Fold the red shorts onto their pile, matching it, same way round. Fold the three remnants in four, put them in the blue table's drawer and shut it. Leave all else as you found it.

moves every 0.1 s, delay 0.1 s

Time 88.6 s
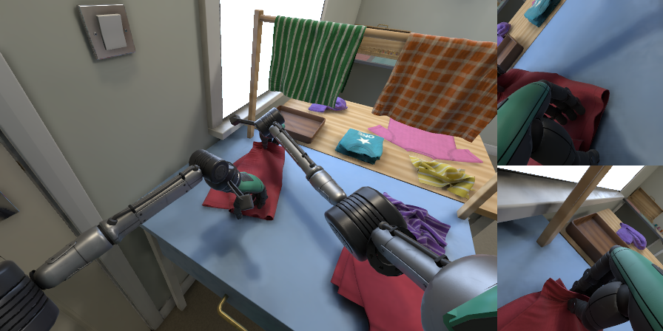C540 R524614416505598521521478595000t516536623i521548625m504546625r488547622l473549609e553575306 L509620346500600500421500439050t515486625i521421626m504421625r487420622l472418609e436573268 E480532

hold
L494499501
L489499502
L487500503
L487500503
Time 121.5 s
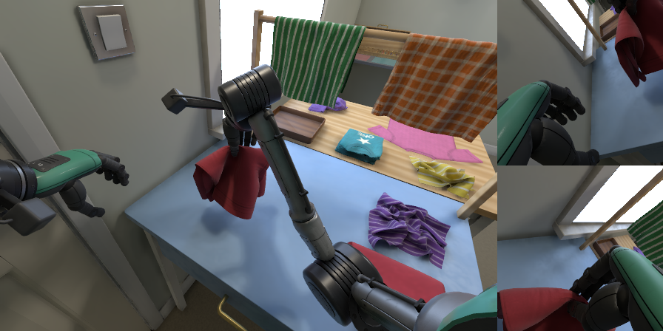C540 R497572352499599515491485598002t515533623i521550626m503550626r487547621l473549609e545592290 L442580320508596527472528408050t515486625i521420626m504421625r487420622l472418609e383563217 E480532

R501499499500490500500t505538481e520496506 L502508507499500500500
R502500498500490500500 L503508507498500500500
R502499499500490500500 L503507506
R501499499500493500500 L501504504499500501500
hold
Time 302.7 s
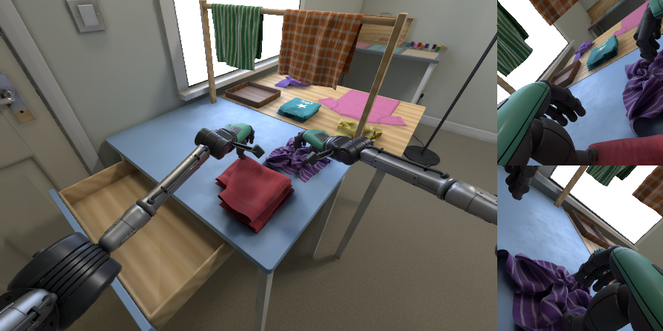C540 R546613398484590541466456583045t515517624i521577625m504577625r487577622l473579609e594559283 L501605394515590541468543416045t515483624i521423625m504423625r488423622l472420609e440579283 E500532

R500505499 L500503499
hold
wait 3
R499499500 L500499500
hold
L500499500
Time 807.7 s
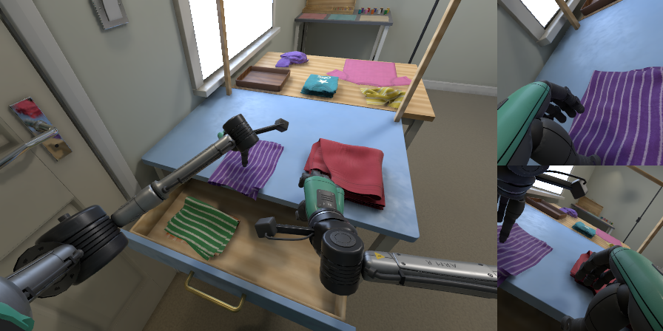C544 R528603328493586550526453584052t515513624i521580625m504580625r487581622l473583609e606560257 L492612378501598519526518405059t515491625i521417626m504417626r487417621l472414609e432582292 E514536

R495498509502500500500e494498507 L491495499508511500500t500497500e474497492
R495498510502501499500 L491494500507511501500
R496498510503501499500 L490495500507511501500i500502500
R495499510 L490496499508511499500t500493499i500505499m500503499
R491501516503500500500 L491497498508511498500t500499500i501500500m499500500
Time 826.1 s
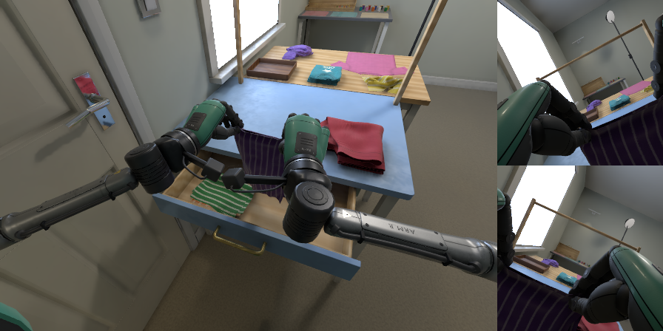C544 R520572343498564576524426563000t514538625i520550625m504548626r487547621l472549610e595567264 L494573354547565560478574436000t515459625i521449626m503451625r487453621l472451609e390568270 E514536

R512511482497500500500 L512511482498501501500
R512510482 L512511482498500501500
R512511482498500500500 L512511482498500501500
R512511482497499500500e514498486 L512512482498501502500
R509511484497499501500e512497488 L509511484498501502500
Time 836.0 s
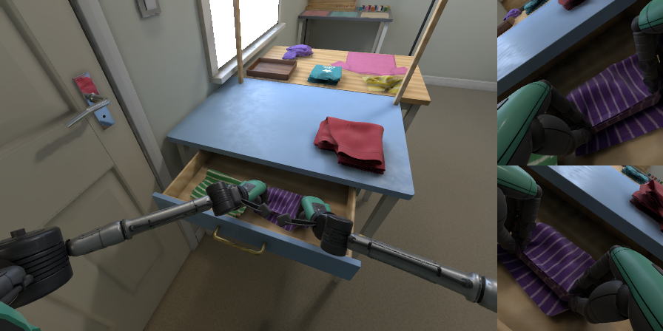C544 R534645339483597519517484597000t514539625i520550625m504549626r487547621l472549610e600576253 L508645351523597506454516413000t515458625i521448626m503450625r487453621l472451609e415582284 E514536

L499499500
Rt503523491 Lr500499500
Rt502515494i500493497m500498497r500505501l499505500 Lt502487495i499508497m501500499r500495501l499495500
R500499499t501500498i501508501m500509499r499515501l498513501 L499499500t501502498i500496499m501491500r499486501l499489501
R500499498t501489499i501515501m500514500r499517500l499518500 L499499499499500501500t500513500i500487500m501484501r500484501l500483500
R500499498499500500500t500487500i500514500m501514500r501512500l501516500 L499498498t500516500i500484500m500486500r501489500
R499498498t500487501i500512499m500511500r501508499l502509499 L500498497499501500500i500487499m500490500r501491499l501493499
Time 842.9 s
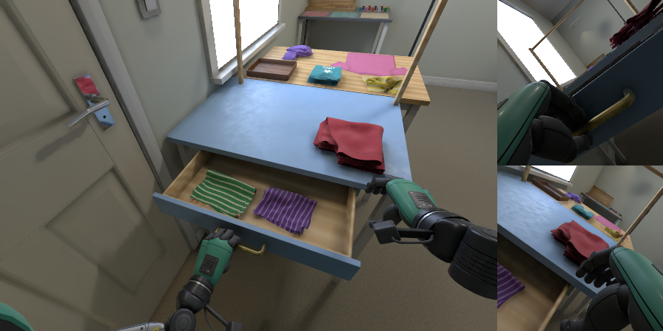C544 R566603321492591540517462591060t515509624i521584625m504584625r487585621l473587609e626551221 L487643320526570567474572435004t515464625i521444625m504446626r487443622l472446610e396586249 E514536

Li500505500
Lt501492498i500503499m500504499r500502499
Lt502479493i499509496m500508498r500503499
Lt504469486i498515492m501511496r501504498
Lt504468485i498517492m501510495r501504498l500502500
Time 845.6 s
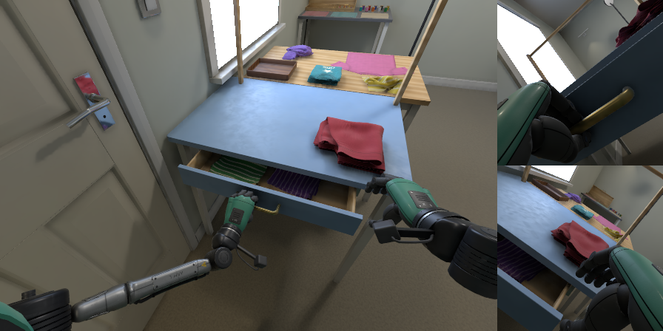C544 R566603321492591540517462591060t515509624i521584625m504584625r487585621l473587609e626551221 L502645357529561574477579444000t515461623i518453623m504457622r488450620l473450609e419597266 E514536

L509491528502499499500r500501500l500501500
L507491525502499499500
L506491521
L505491519r500501500
L504491517501499499500l500501500
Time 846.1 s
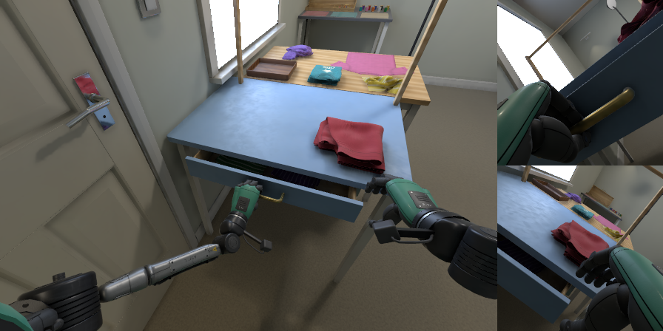C544 R566603321492591540517462591060t515509624i521584625m504584625r487585621l473587609e626551221 L506645367530558575478581446000t515461623i518453622m504457622r488452620l473451609e427597272 E514536

L504491516
L503492515r500501500
L503492513502500500500
L502492512
L501492510501499499500r500501500
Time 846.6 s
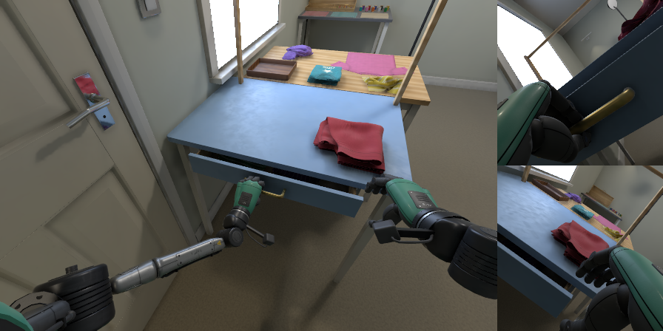C544 R566603321492591540517462591060t515509624i521584625m504584625r487585621l473587609e626551221 L508645371530557576478582447000t515461623i518453622m504457622r488453620l473452609e431596275 E514536

L501492509
hold
Lr500501500
hold
L501493508
L503494509501500499500r500501500
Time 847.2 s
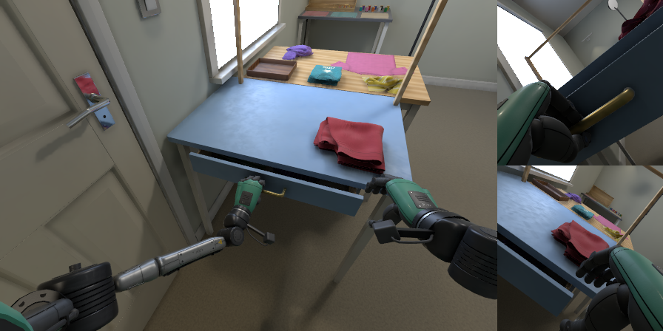C544 R566603321492591540517462591060t515509624i521584625m504584625r487585621l473587609e626551221 L508645372530557576479582447000t514461623i518453622m504457621r488454620l473452609e432596275 E514536

L504496511502500499500
L504497513
L505497514r500501500
L505497515501499499500
L505497515
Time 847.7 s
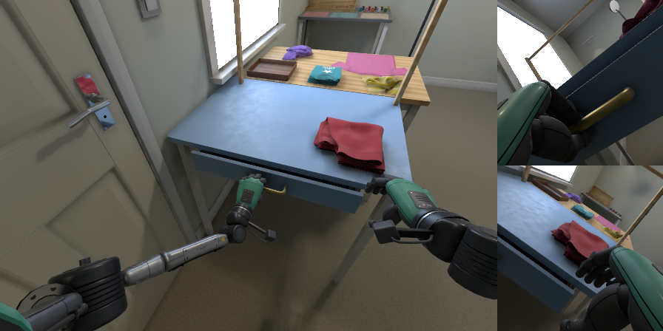C544 R566603322492591540517462591060t515509624i521584625m504584625r487585621l473587609e626551221 L509645376531555577479583449000t514461623i518453622m504457622r488456620l473452609e435596278 E514536

L505497515501500500500r500501499
L504497513
L504497512
L503497511
L503497511
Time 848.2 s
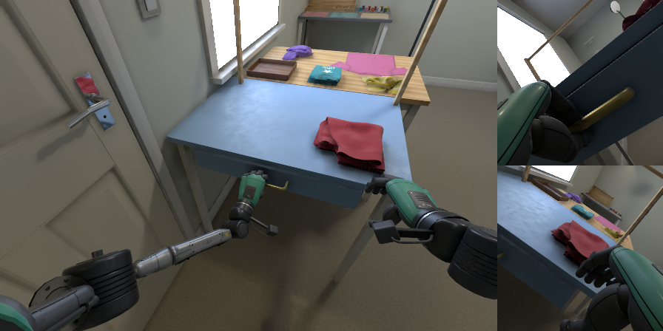C544 R566603321492591540517462591060t515509624i521584625m504584625r487585621l473587609e626551221 L511645380531554578480584450000t514461623i518453622m504456622r488457619l473452609e439595281 E514536

hold
hold
hold
L502497509
L503497511
hold
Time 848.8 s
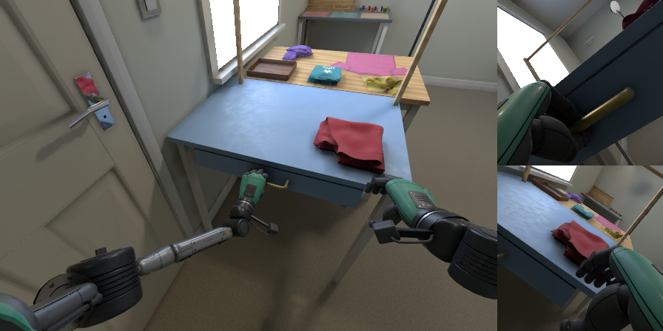C544 R566603322492591540517462591060t515509624i521584625m504584625r487585621l473587609e626551221 L511645381531554578479584450000t514461623i518453622m504457622r488457619l473452609e441594282 E514536

hold
hold
L500498503t504473488i501507497m500498501r500496502l499497501
L499498500t502495498i502491502m499483504r498483504l496486503
L499498499t501522502i502476503m499471504r497468504l497471502
L499497498t501531502i501470503m498462504r499463501l501465499
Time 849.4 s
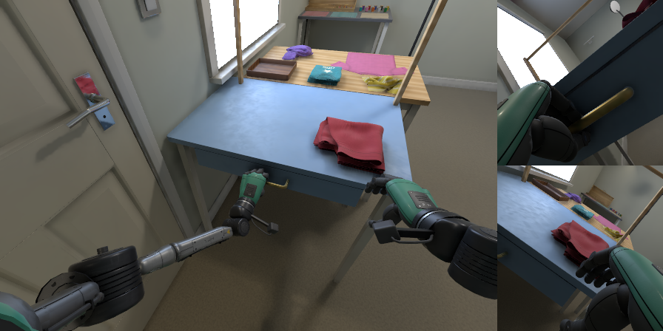C544 R566603321492591540517462591060t515509624i521584625m504584625r487585621l473587609e626551221 L511645381531555578479584450000t514460623i519451623m504453623r488452621l472448610e441594281 E514536

L499496499t500531501i501473502m499465502r500470499
L500494502t500516499i501472500m501470500r502478498l502488498
L501494504i502473499m502474499r502483498l501496499
L501495503t500501500i502474499m502477500r502486499
L502494503i501476499m501480501r501489500
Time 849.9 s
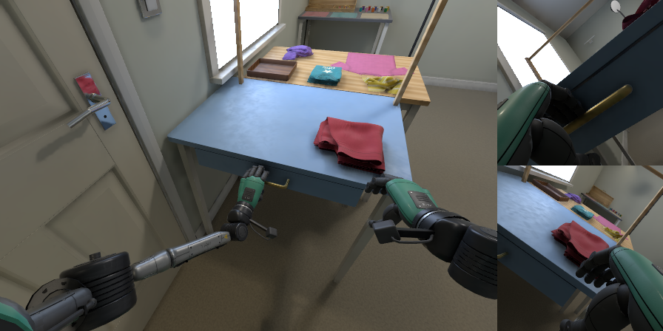C544 R566603321492591540517462591060t515509624i521584625m504584625r487585621l473587609e626551221 L510646378531555578480584449052t515490624i521424624m504421623r488417620l472414609e438595279 E514536

L502493503i501478498m501483501
L501492502i501480499m500486502r500496501
L500492500m500489502r499500501
L499491497i500486499m499492502r499506501
L497489494i500490499m499496502r499508501
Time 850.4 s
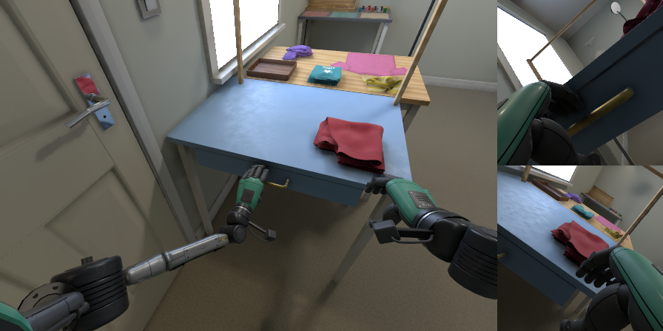C544 R566603321492591540517462591060t515509624i521584625m504584625r487585621l473587609e626551221 L509644375531554578480584450068t515491624i522409625m505407624r489406621l473413609e435596278 E514536

L494488488i499496499m499501501
L493487481i499506501m499509500r500504500
L490482476498500501500i499513502m500512500
L489478472496500502500i500513502
L488475469495500502500i500509501m500506500
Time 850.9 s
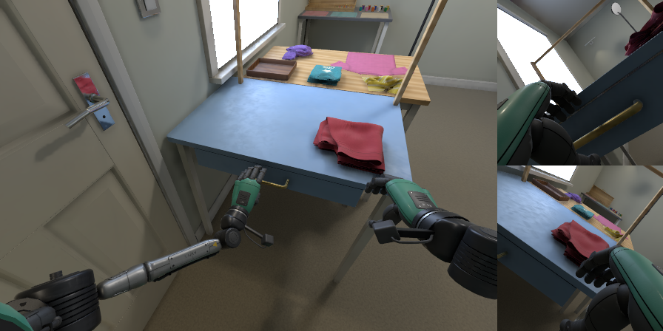C544 R566603321491591540517462591060t515509624i521584625m504584625r487585621l473587609e626551221 L506637367530556577479583448068t515491624i521406625m504410626r488415622l473413609e424596271 E514536

L488473467493500502500e465490482
L488473467492500503500i500502500e466485487
L489474469491500504500e469483491
L490477473492500504500e474483496
L492481478493500503500
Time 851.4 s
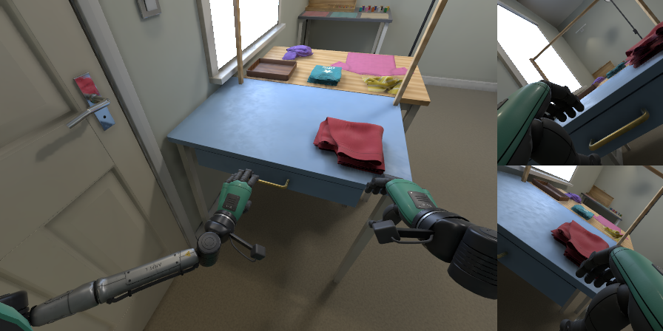C544 R566603321492591540517462591060t515509624i521584625m504584625r487585621l473587609e626551221 L499624349527567569475574437060t515491624i521415626m504416626r488415622l473413609e406590262 E514536

L495487485494500502500
L497492492
L499496497499500500500
hold
hold
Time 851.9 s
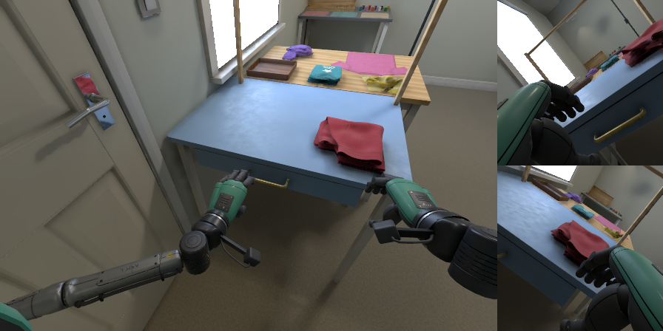C544 R566603321492591540517462591060t515509624i521584625m504584625r487585621l473587609e626551221 L496618342525574563473568431060t515491624i521416626m504416626r488415622l473413609e399585262 E514536

L500499500
hold
hold
hold
hold
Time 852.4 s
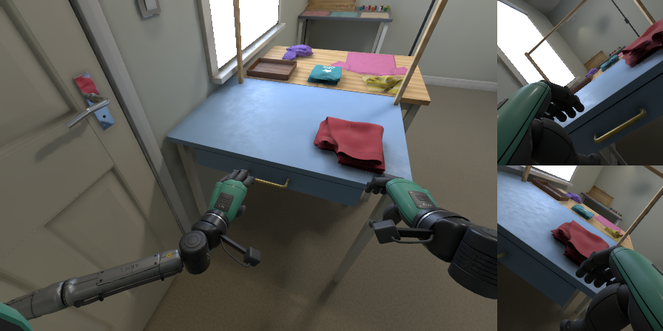C544 R566603321492591540517462591060t515509624i521584625m504584625r487585621l473587609e626551221 L496618342525574563473568431060t515491624i521416626m504416626r488415622l473413609e399585262 E514536

hold
hold
hold
hold
hold
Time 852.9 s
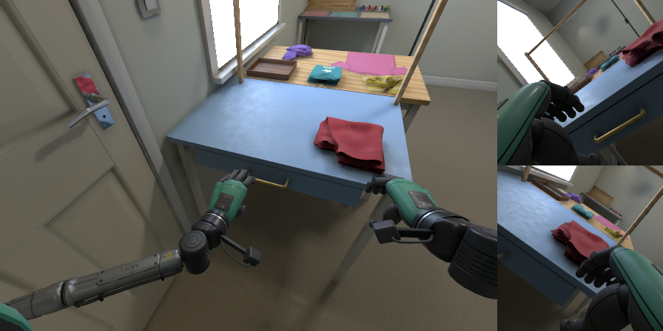C544 R566603321492591540517462591060t515509624i521584625m504584625r487585621l473587609e626551221 L496618342525574563473568431060t515491624i521416626m504416626r488415622l473413609e399585262 E514536

done
